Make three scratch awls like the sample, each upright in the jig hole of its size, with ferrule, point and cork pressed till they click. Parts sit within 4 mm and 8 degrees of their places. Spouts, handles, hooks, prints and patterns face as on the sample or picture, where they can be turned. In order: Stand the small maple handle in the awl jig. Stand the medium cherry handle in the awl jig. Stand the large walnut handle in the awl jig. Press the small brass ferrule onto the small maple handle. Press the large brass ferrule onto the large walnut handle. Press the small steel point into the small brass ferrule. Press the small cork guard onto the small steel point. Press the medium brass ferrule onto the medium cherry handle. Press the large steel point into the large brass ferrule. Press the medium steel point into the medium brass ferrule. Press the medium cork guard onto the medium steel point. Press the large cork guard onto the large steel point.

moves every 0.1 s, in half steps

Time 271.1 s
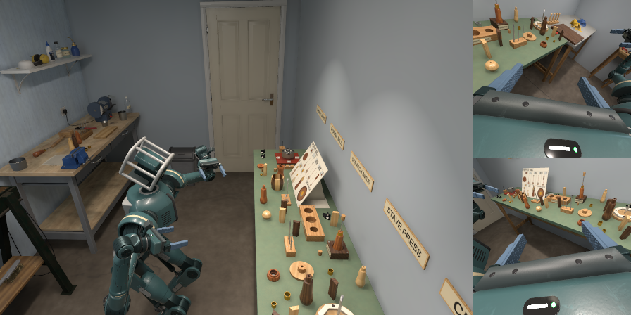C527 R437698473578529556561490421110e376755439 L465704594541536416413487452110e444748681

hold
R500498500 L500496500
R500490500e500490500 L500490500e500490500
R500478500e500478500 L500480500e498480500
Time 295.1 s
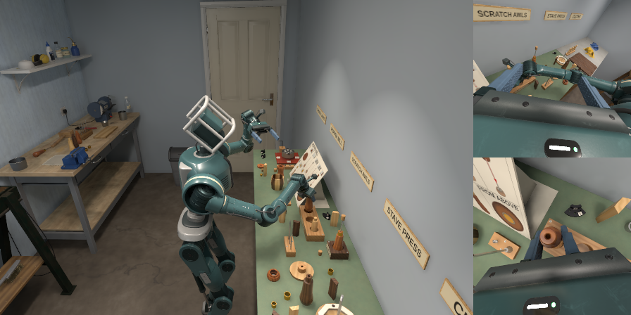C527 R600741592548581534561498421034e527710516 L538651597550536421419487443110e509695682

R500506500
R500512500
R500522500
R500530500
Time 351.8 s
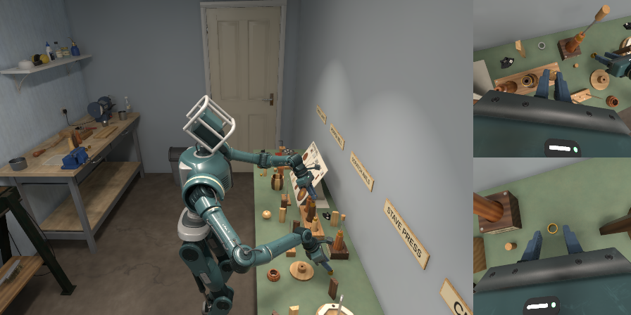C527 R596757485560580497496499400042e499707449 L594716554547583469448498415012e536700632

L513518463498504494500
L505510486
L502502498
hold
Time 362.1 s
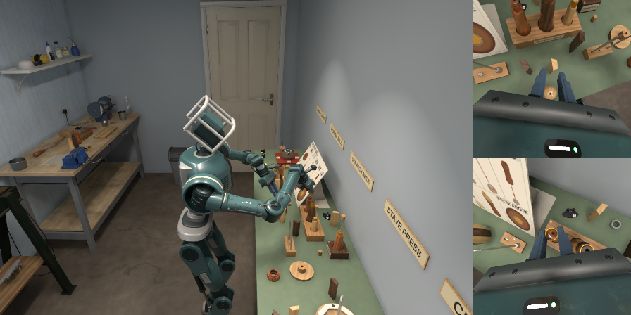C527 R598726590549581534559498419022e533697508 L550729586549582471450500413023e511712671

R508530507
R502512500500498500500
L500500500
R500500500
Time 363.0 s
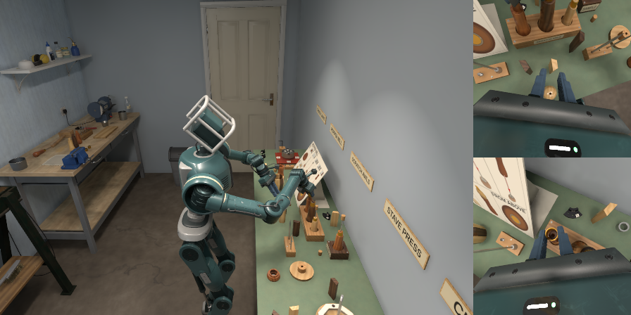C527 R599732591548580535561498421022e532700509 L550729586549582471450500413023e511712671

R500522500
R500524500500500502500
R500516500
hold
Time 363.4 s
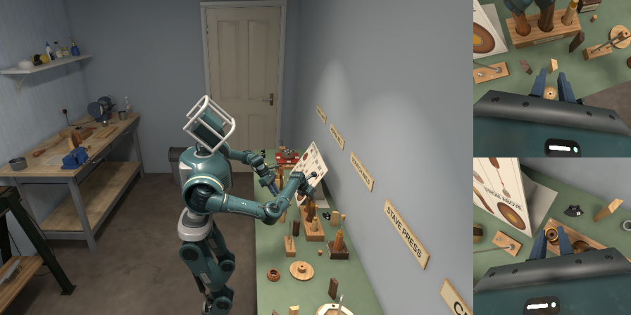C527 R599737591547581535561499421022e531701509 L550729586549582471450500413023e511712671

hold
hold
R500502500
R500506498
R500518498498500502500
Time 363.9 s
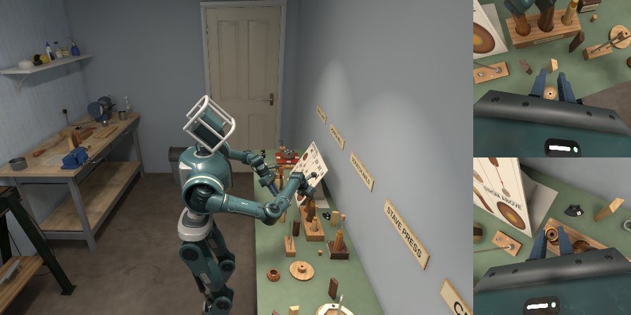C527 R598737591547581535561499421022e531702509 L549729586549582471450500413023e511712671

R500528500
R498534498496500504500
R498544496495500508500
R500548498
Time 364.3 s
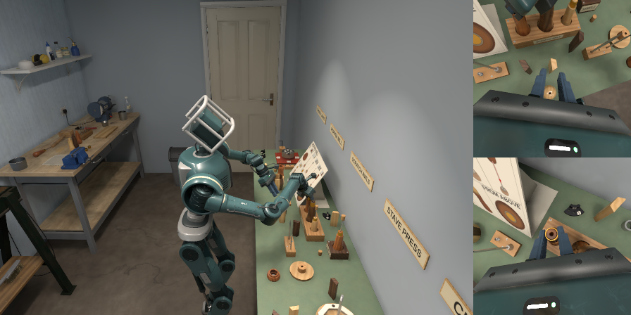C527 R598738591548581535561499421022e531702510 L549729586550582471450500413023e511712671

R498550498
R498552498
R498548498
R500534498496500506500
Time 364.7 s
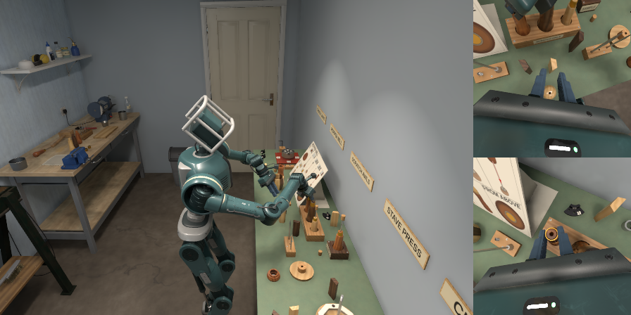C527 R598738591548580535561498421022e531702510 L549729586550582471450500413023e511712671

R500516498498500504500
R500500498500500502500
R500488500
R500486500
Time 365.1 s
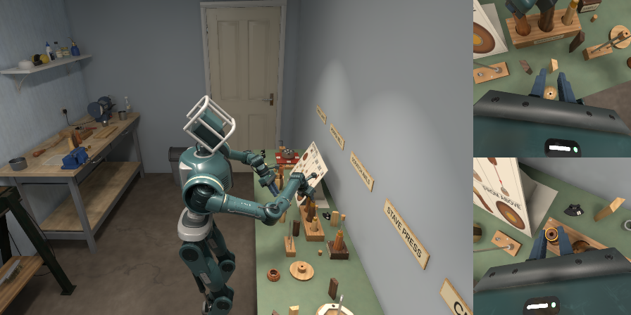C527 R599737591547581535561499421022e531702509 L550729586549582471450500413023e511713671

hold
hold
hold
R500506500
R500512500
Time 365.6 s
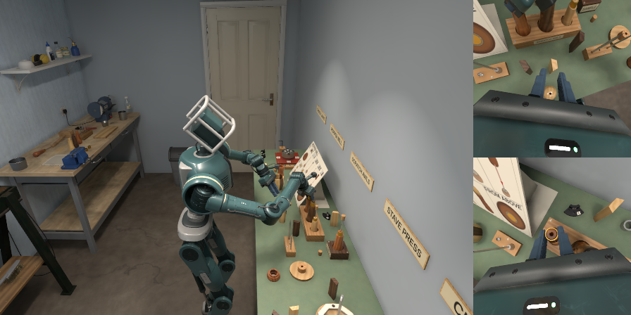C527 R599737590547581535561499421022e531701509 L549729586549582471450500413023e511712670

R500510500
R500504500500500498520
hold
hold
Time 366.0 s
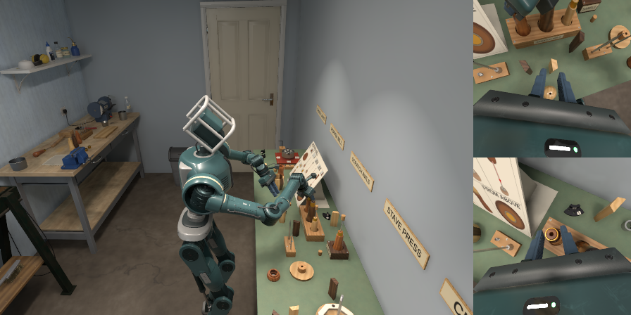C527 R598738591548580535561499421037e531702509 L549729586549582471450500413023e511712670

hold
hold
hold
R490484493
R479464484
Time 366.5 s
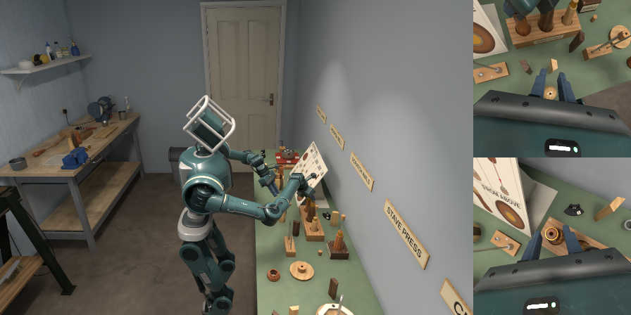C527 R598738590548580535561498421042e531702508 L550729586549582471450500413023e511712671

R476450478500502500500
R476444478500504500500
R482426477502508498500
R490412471502512496495
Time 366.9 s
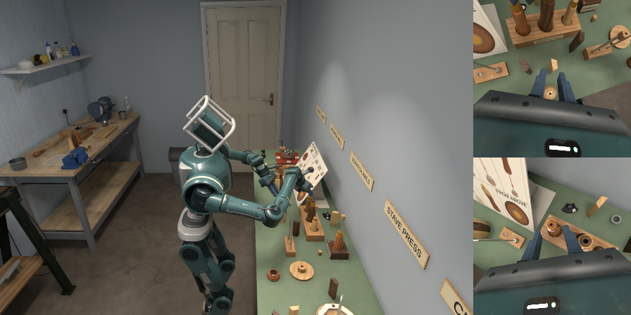C527 R593726586549580534559498419042e532698501 L550729586549582471450500413023e511712671

R495412456502514496500
R499420440502514494500 L500500496
R494438419502514494500 L504504474500506500500
R487458407502514496500 L506510448500512500500
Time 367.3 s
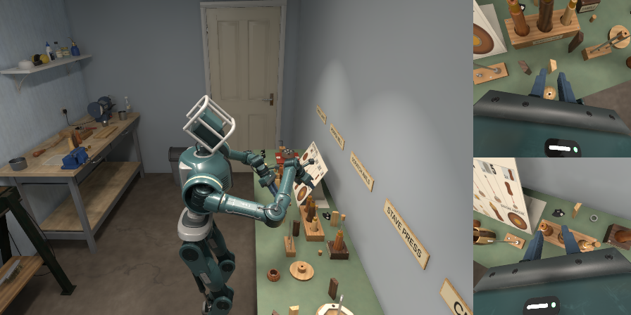C527 R591707573557577530549498413037e532691491 L550730584549582470448500414023e512713669

R484466398502514496500 L508516422502518500500
R482470400502514494500 L509518404502522500500
R480468402502514494500 L510520396502526500500
R477464404502516494500 L512522397500526500500
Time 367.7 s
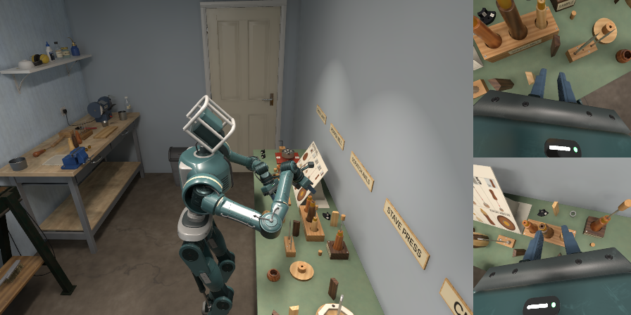C527 R588700553562574526541498409037e526691474 L551733567544583465437500422023e521717653

R475460404502516496500 L512526397500526502500
R475458406502514496500 L512528403500524502500
R477454410502514494500 L510528425500520500500
R479454414502514494500 L508526448500514498500
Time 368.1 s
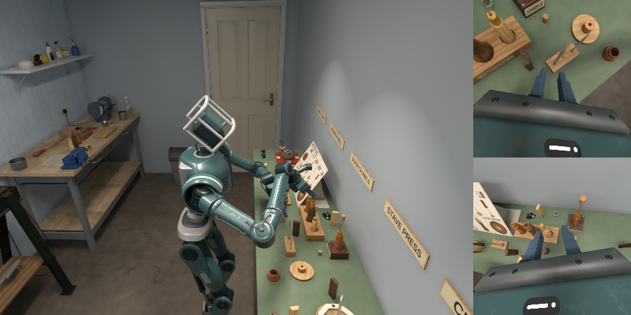C527 R582691533568571521530499405037e518688459 L554739546536583458424500435023e526718638

R481460430502512496500 L506516474500508500500
R486470451502508498500
R494484475
hold
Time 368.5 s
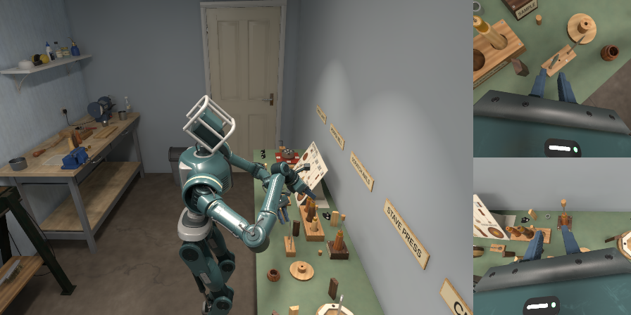C527 R578683519571568517523500403037e512686452 L555742541534583457421500439023e526718636

hold
hold
L505512492
L511526485
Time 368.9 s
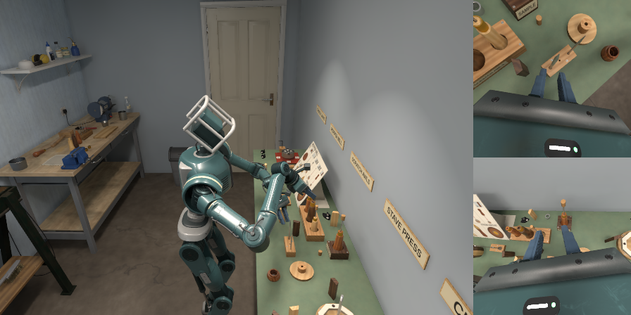C527 R578683519571568517523500403037e512686452 L555743540534583457421500439023e526719635

L516534481
L516536479
L514534481
L513532483
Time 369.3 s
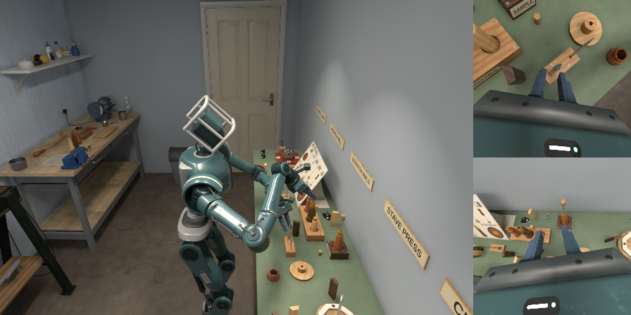C527 R578683519571568517523500403037e512686452 L558749537534584457421500439023e525721632

L511526485
L509518489
L504510496
hold
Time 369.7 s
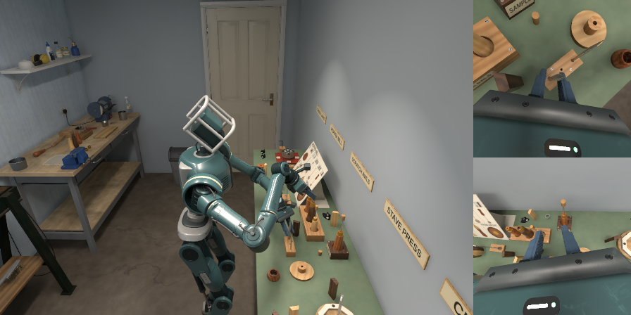C527 R578683519571568517523500403037e512686452 L561755534534584457421500439023e525722630

L500500500
L500500500498500500477
hold
L500500500
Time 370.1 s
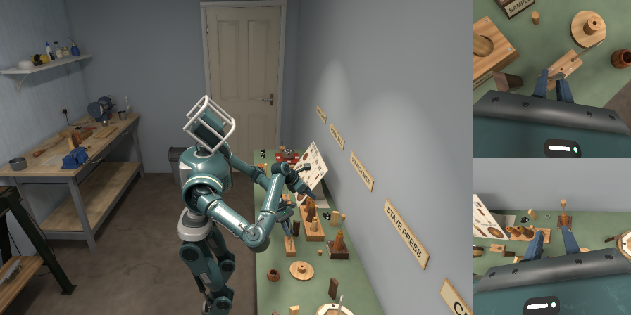C527 R578683519571568517523500403037e512686452 L560755534534583456421500439013e525722630

hold
hold
hold
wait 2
L500480500
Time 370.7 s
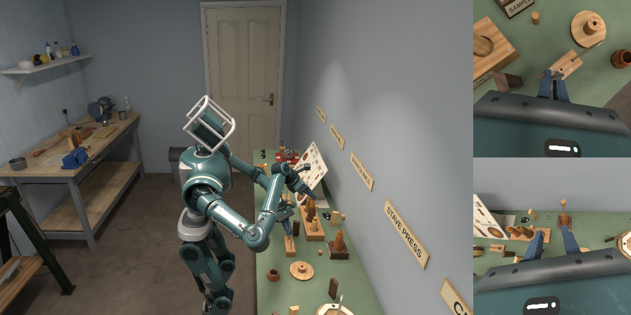C527 R578683519571568517523500403037e512686452 L560755534534583456421500439007e525722630

L500460500
L500446500500498500500
L504440504500496500500
L515426513500490500500
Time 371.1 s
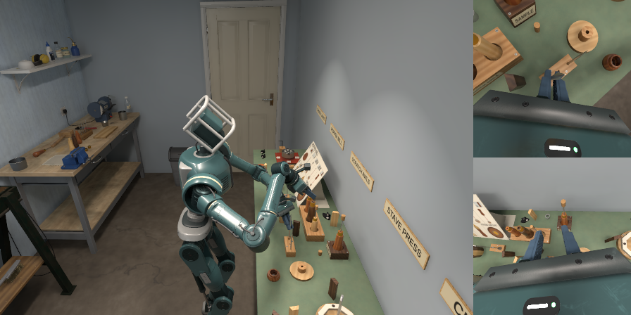C527 R578683519571568517523500403037e512686452 L561744534535583456422500438007e528718629

L528414526502486500500
L541416541502484500500
L554424554500484500500
R500500500 L563436563500484498500
